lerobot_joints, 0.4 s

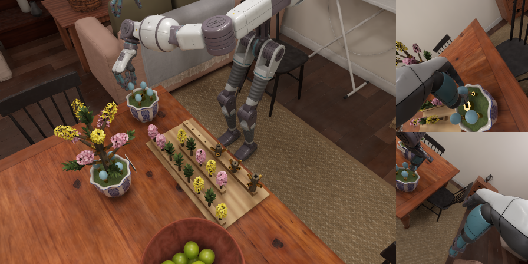R joints -23 67 43 129 65 -73 24, 468 -504 1114, 0 0 -100, 100 0 0, 119, tips 21 -14 152, 30 130 154, 6 130 155. L joints 93 5 -101 80 47 -90 87, 729 -133 966, -7 25 -96, -98 -19 2, 13, tips 22 -34 153, 23 -79 155, 9 -55 83. Torso joints 551. Base. Camera 1184 900 1866, -42 -50 -76, -75 66 -1
{"right_j1.pos": -23.2, "right_j2.pos": 67.3, "right_j3.pos": 43.2, "right_j4.pos": 129.5, "right_j5.pos": 65.0, "right_j6.pos": -72.9, "right_j7.pos": 23.5, "right_grip.pos": 100, "right_thumb_x.pos": 21.3, "right_thumb_y.pos": -13.6, "right_thumb_z.pos": 151.9, "right_index_x.pos": 30.0, "right_index_y.pos": 129.6, "right_index_z.pos": 153.6, "right_middle_x.pos": 5.7, "right_middle_y.pos": 130.3, "right_middle_z.pos": 154.5, "left_j1.pos": 93.0, "left_j2.pos": 5.1, "left_j3.pos": -101.0, "left_j4.pos": 80.3, "left_j5.pos": 47.4, "left_j6.pos": -90.4, "left_j7.pos": 86.5, "left_grip.pos": 11, "left_thumb_x.pos": 22.2, "left_thumb_y.pos": -33.7, "left_thumb_z.pos": 153.1, "left_index_x.pos": 23.4, "left_index_y.pos": -79.1, "left_index_z.pos": 155.3, "left_middle_x.pos": 9.0, "left_middle_y.pos": -55.1, "left_middle_z.pos": 83.1, "t1.pos": 550.5, "forward.pos": 0.0, "left.pos": 0.0, "turn_left.pos": 0.0}

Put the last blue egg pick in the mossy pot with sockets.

{"right_j1.pos": -23.2, "right_j2.pos": 67.3, "right_j3.pos": 43.3, "right_j4.pos": 129.5, "right_j5.pos": 65.0, "right_j6.pos": -72.9, "right_j7.pos": 23.5, "right_grip.pos": 100, "right_thumb_x.pos": 21.2, "right_thumb_y.pos": -13.5, "right_thumb_z.pos": 151.9, "right_index_x.pos": 30.0, "right_index_y.pos": 129.5, "right_index_z.pos": 153.6, "right_middle_x.pos": 5.7, "right_middle_y.pos": 130.2, "right_middle_z.pos": 154.5, "left_j1.pos": 92.1, "left_j2.pos": 5.0, "left_j3.pos": -101.3, "left_j4.pos": 79.9, "left_j5.pos": 46.4, "left_j6.pos": -89.7, "left_j7.pos": 87.0, "left_grip.pos": 0, "left_thumb_x.pos": 23.0, "left_thumb_y.pos": -38.7, "left_thumb_z.pos": 152.0, "left_index_x.pos": 24.1, "left_index_y.pos": -73.8, "left_index_z.pos": 154.1, "left_middle_x.pos": 8.9, "left_middle_y.pos": -54.6, "left_middle_z.pos": 83.4, "t1.pos": 550.4, "forward.pos": 0.0, "left.pos": 0.2, "turn_left.pos": 0.0}
